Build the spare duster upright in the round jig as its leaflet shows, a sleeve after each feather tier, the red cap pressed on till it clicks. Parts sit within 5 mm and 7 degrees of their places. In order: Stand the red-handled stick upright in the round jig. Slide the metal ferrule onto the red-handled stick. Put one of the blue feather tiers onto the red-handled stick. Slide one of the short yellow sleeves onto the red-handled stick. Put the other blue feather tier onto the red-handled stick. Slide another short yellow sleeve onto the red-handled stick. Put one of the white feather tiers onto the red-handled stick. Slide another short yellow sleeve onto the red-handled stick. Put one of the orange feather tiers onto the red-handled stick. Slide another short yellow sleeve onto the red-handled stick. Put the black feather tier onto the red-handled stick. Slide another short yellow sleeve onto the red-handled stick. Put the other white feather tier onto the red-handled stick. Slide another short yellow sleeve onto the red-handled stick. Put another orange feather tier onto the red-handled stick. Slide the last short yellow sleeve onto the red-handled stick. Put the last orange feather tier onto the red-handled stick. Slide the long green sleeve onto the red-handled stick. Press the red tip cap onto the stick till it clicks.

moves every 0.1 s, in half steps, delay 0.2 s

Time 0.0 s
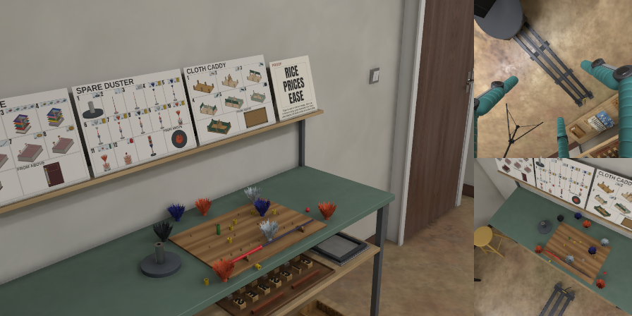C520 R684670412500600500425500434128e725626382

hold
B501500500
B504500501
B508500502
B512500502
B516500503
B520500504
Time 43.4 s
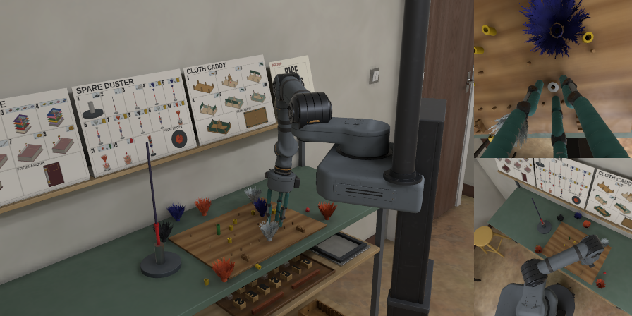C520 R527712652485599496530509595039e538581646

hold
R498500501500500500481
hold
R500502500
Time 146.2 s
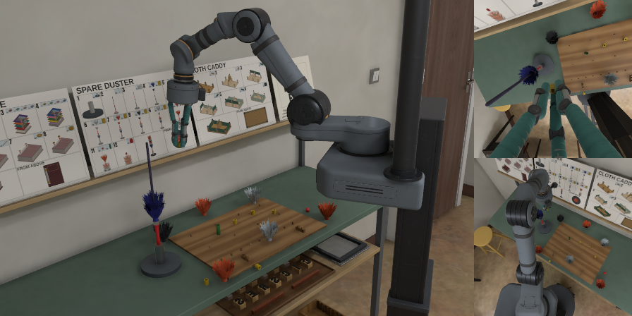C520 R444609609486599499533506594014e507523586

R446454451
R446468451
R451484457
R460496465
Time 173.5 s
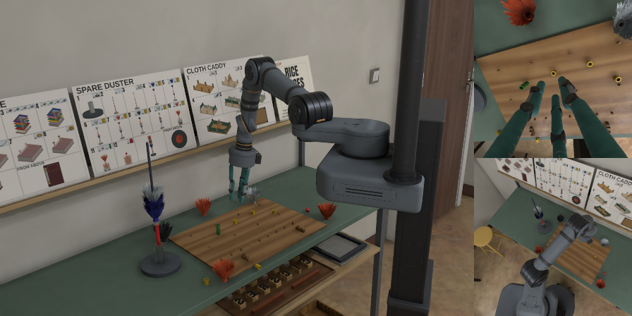C520 R491691660485599497533508594032e515567637

hold
hold
hold
R497512500
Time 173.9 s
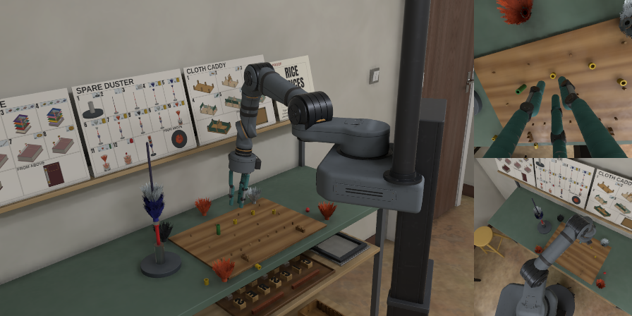C520 R491694660484599497533508594032e514569637

R494528499
R492552499
R489568499
R489566499
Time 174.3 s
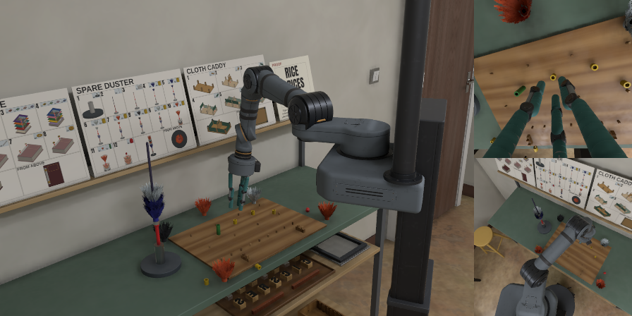C520 R489700660485599497533508594032e513575638

R492554499
R496536501
R497520500
hold
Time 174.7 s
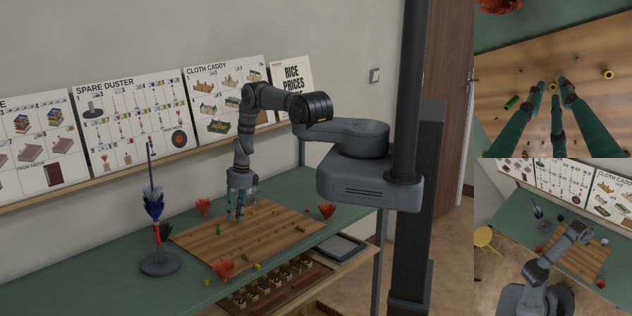C520 R488712660485599497533508594032e512586639

hold
R498500501
R500500500500500500481
R500500500
hold
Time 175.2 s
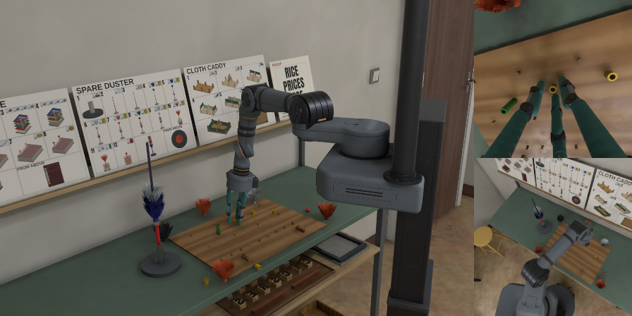C520 R487713660484599497533508594032e512587639

hold
hold
hold
hold
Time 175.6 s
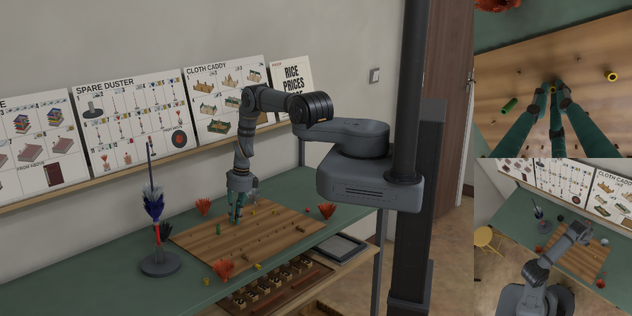C520 R487713660485599497533508594016e512587639

R500500500500500500497
R500500500500500500497
hold
hold
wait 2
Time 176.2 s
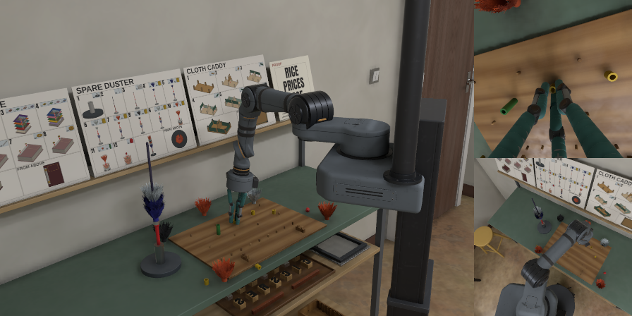C520 R487713660485599497533508594015e512587639

R500494500
R503482500
R506460501
R509438498
R506420495
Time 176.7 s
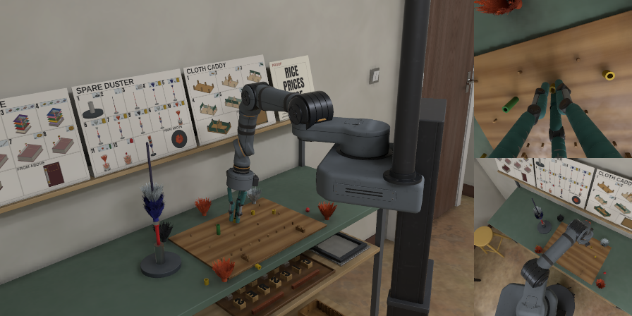C520 R488708660484599498533508594015e512583639

R500412490
R488410479
R476410470
R466414460
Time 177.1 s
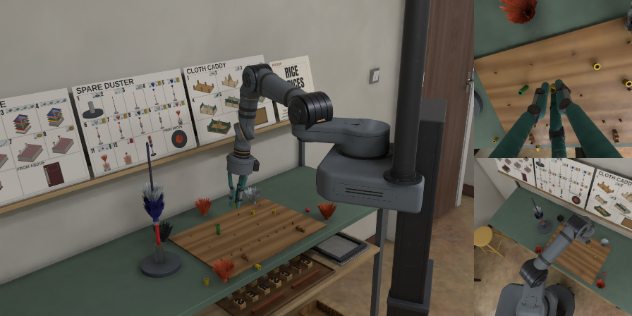C520 R488690658484599498534507594015e513565635

R457418452
R453418450
R453418450
R453420450500498497500
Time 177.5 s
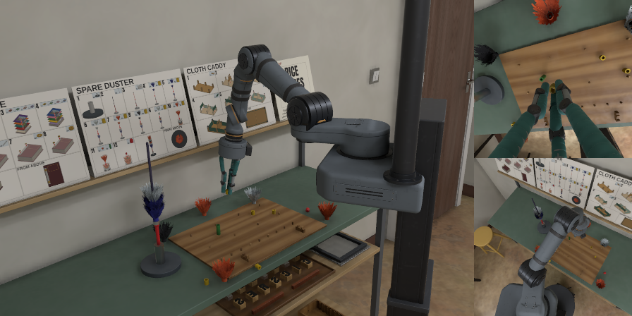C520 R479671648484599498533507594015e509549624

R453420450
R452418449
R453418450
R452418452
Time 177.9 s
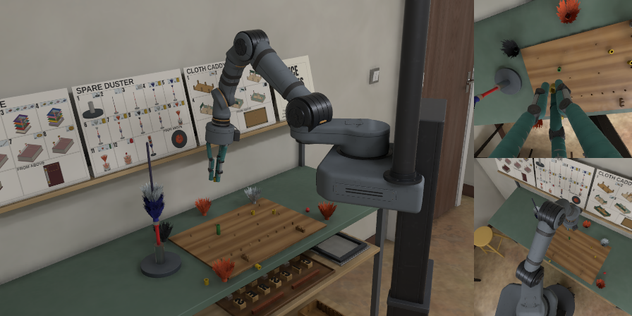C520 R470654638485599499533506594015e508537610

R452418452499500498500
R452420452
R453420450
R453420450499498498500
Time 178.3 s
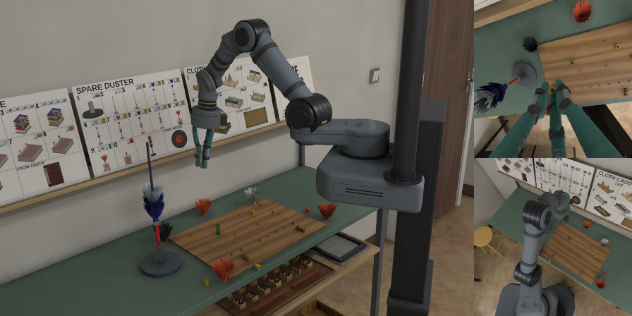C520 R460636627485599499533506594015e508530597

R452418452
R452420452
R452420452
R452420452
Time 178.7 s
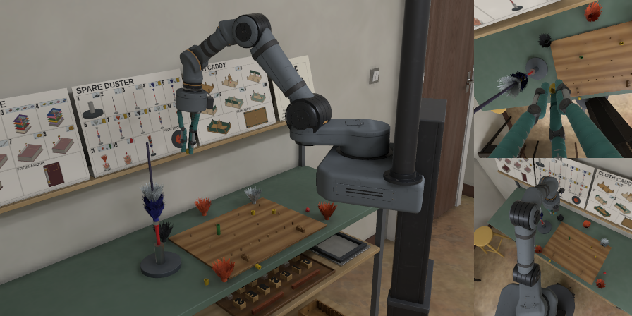C520 R450618617486599498532506595015e507526589

R452422452
R450432450
R449444448
R449462448
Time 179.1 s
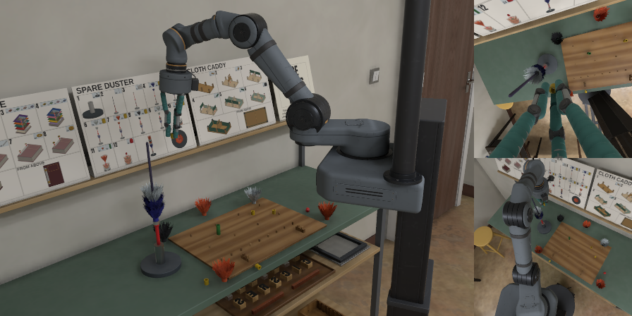C520 R440602606486599498532506595015e504527584

R449474448502500499500
R455488456
R463498463
R474502477
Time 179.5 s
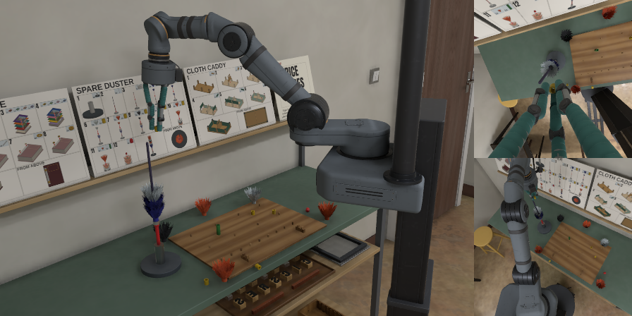C520 R430595595487599499532505595015e494534580

R483500485
R492500493
R499500498498500501500
R500500500
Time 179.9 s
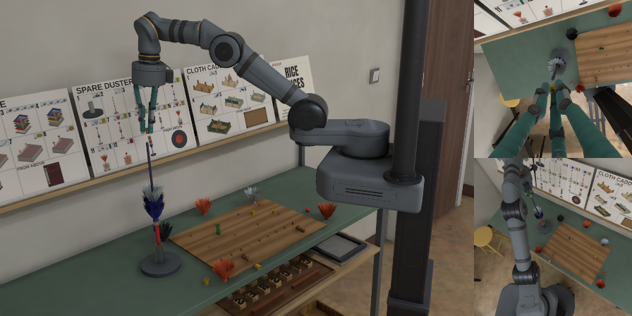C520 R426595592487599499532505595015e490538579

hold
hold
R498506501
R497510502
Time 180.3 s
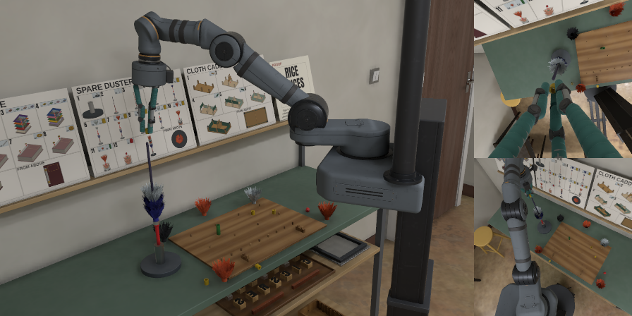C520 R426595592486599498532506594015e491538579

R496510501
R496510501
R494510502
R495510504
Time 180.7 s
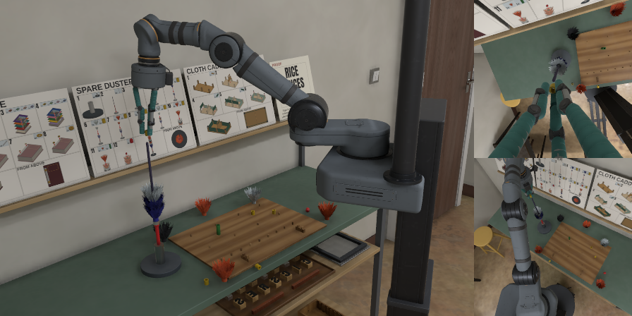C520 R425597592487599498532506594015e490538579

R497508502
R496510501
R497510500498500501500
R500510500
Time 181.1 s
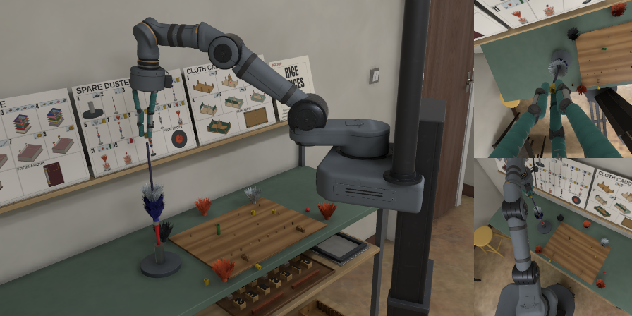C520 R424600592487599498532506595015e490539579

R501510502
R500508500
R498506501
R500506500
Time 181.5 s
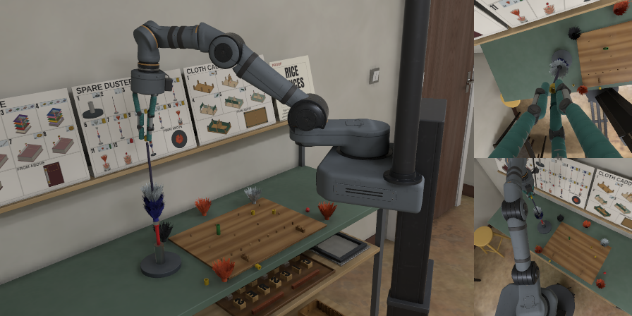C520 R424602592486599498532507594015e490539579

R500506500
R500504500
R500504500
R500504500
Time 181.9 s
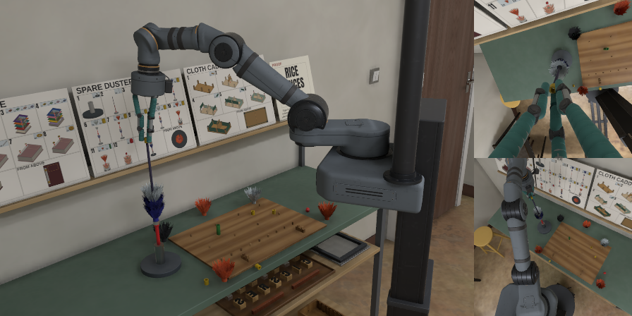C520 R424603592486599498532507594015e490538579

R500506500
R500510500
R500510500
R500510500
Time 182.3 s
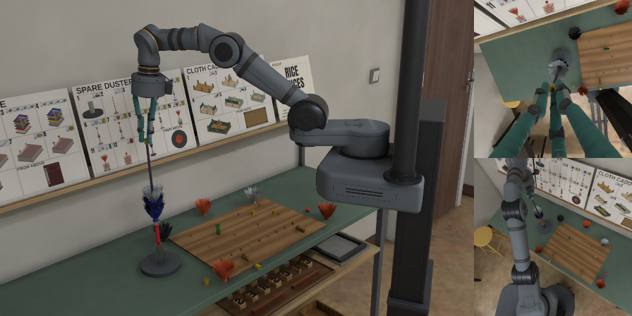C520 R424604592486599498532507594015e490538579

hold
hold
hold
hold
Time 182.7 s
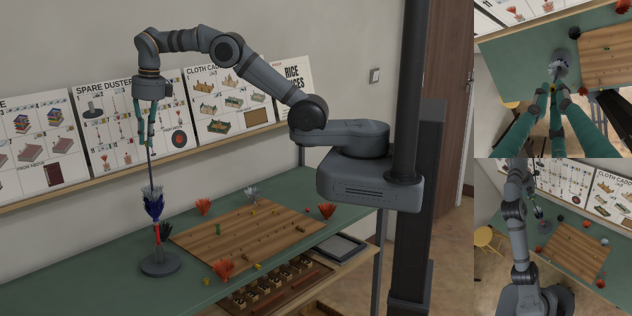C520 R424606592486599498532507594015e491538578

R500506500
R500514500499500498500
R500528500493500498500
R498542501489502499500
R500552503478506502500
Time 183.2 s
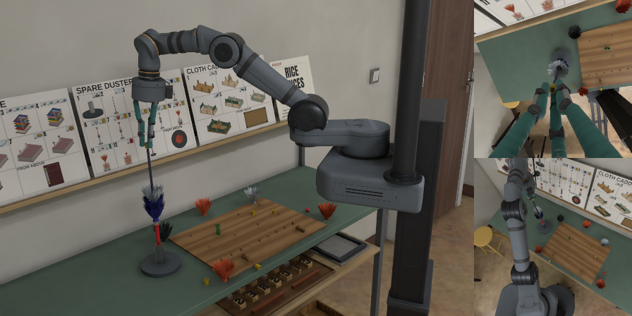C520 R424609592487599496532508594015e490539579

R501554502471508505500
R501554504467508506500
R501556504465510507500
R500560503467510506500
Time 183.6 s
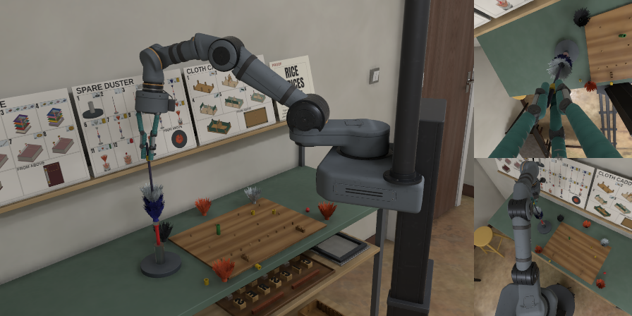C520 R424620592485596477536527589015e489543587

R500566500472508504500
R500572500484504502506
R500574500494502499500
R499566498502502499500
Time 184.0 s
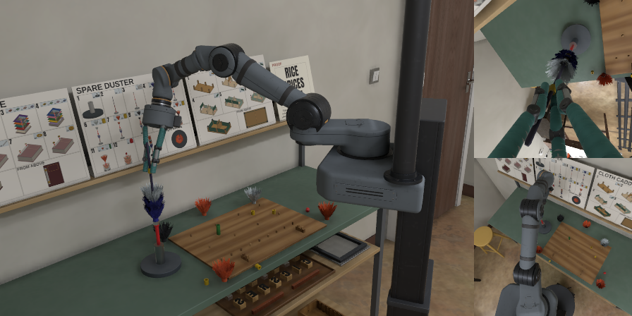C520 R424633593480590460540544580017e488550596

R499554498504500499500
R500540497504500499500
R500522500503500500515
R500510500
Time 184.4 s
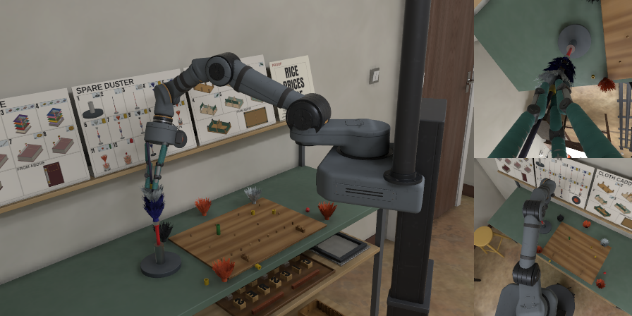C520 R424645593481590462541543581016e486555596

hold
hold
hold
hold
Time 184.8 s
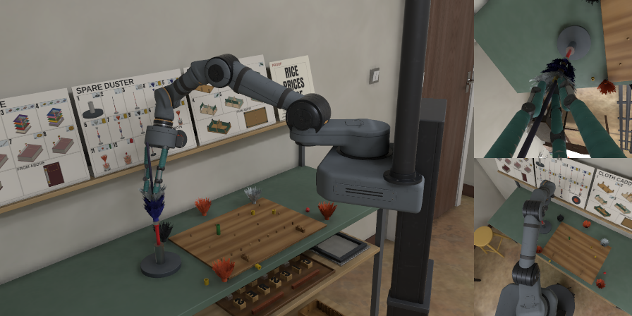C520 R424646593481591462540542581031e486555596

hold
hold
R501492504
R505478509
R509460518
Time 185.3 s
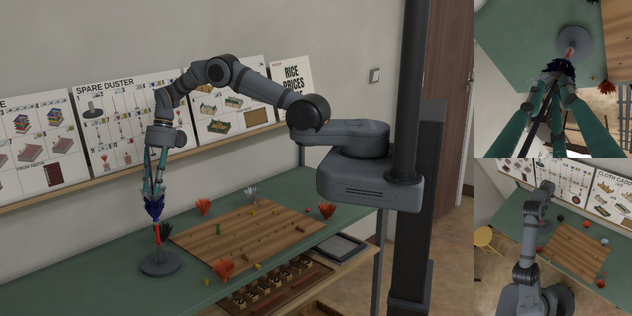C520 R424646593481591462540542581031e486555596

R515448529
R522448541
R528456549500498500500
R534476547500486503500
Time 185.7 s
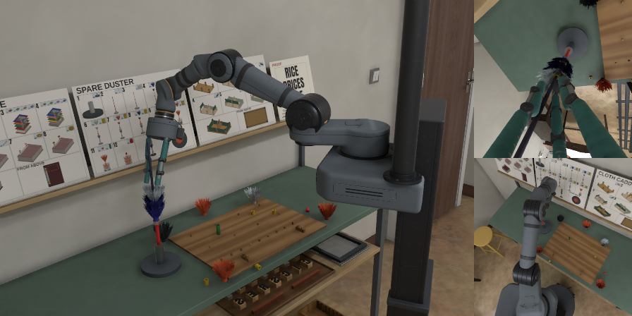C520 R426637598480591463540542581031e490550599

R539496533499474508540
R540510512498460514540
R539516492499448518540
R541522478500440520540
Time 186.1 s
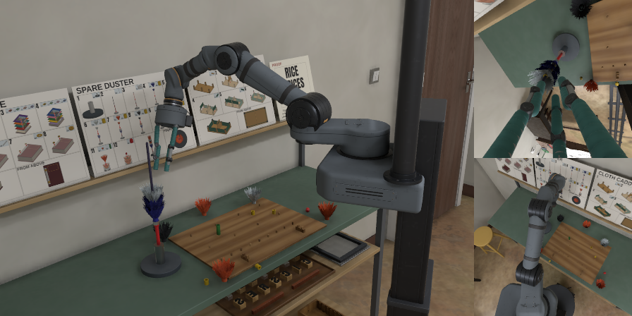C520 R434633606481590460527544586034e494547605

R540524473499438521540
R541528475499438521540
R541532475500438523536
R542536472500440523500
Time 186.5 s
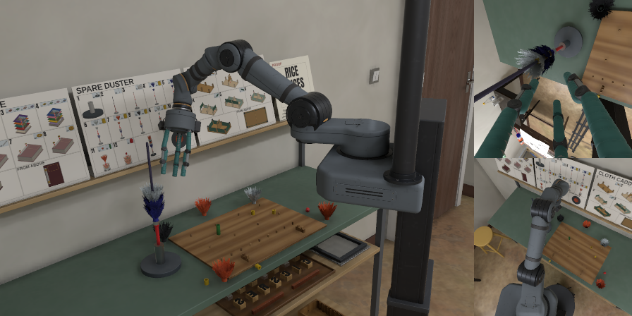C520 R443638602487587453481545587067e495547607

R542542469500440523500
R542548469499438521500
R541552471500438520500
R541554471500440523500
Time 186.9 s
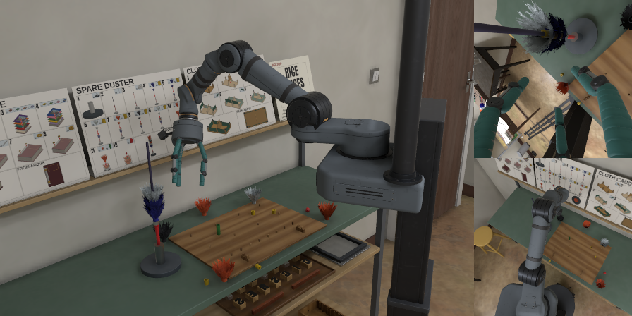C520 R452646596494586449437537568099e494548607

R541554468500440523500
R542554469500440523500
R541552471502440522500
R537550473502440522500
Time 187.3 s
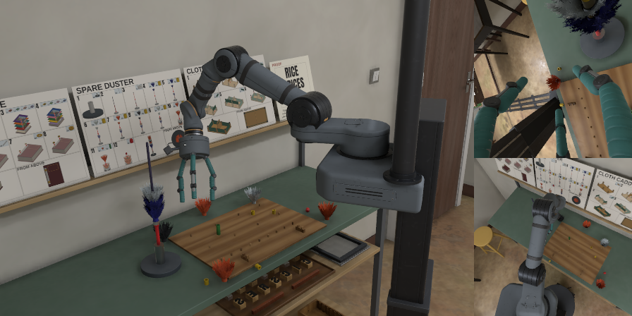C520 R461658589504586448408523532099e491552606

R533546474500440523500
R527540476500440523500
R520536480502440522500
R515534480503440520500
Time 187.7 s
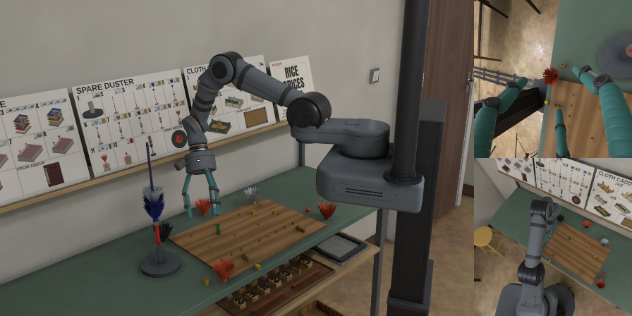C520 R469669583512587452401506487099e487556602

R514530482503440520500
R514530482502440522500
R512530483500440520500
R514534482502444519500
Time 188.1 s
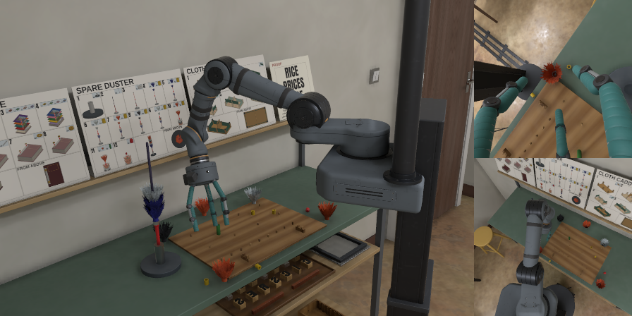C520 R472676579517590461417492445099e484558596

R512538483501450517500
R512538483501460514500
R510536487500472510500
R507528489501484504500
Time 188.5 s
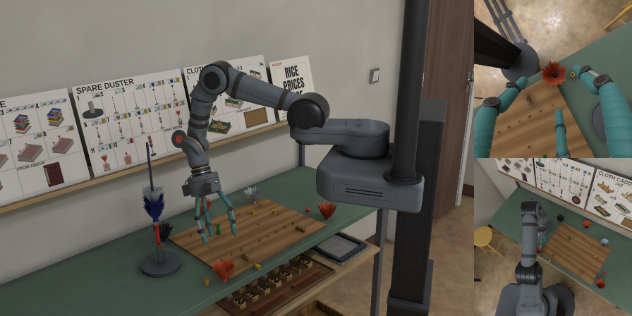C520 R475684575519593469448483417099e480561590

R505520493
R502510496501498502500
hold
hold
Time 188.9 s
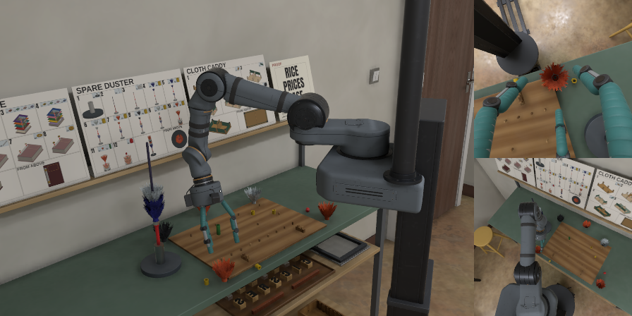C520 R476690573520594471458482411099e479565588

hold
R499508498
R501518494
R501534489
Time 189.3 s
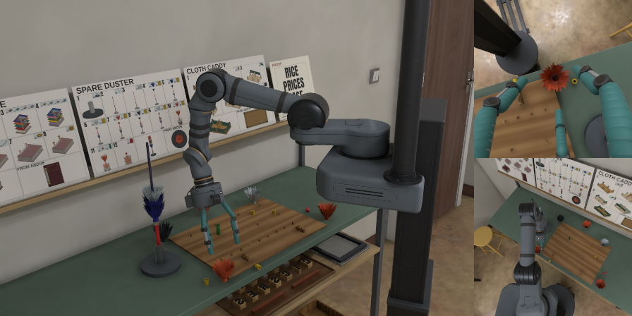C520 R476690573519594472458482411099e479565588

R502548486
R504552486
R507548487
R507536489
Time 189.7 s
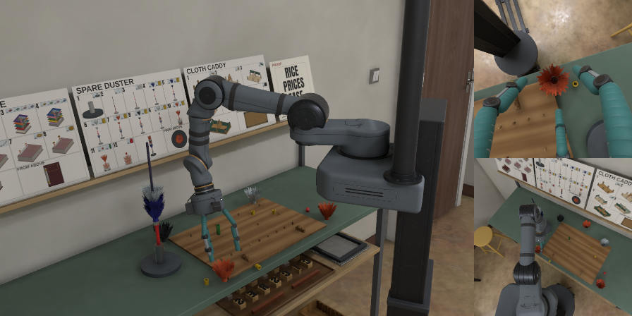C520 R477698571520594471458482411099e476573587

R505520493
R502508499
R500502500
hold
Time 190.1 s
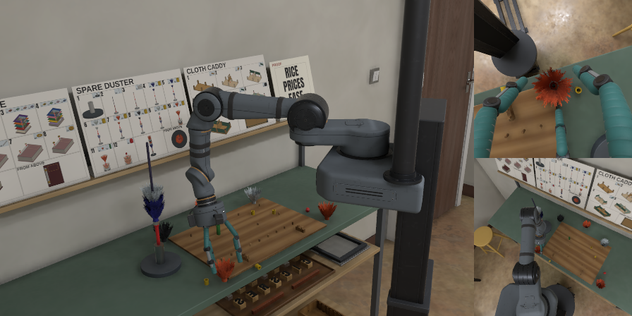C520 R478705569519594471458482411099e476578586

R500500500500500500460
R500500500500500500460
R500500500500500500460
R500500500500500500460
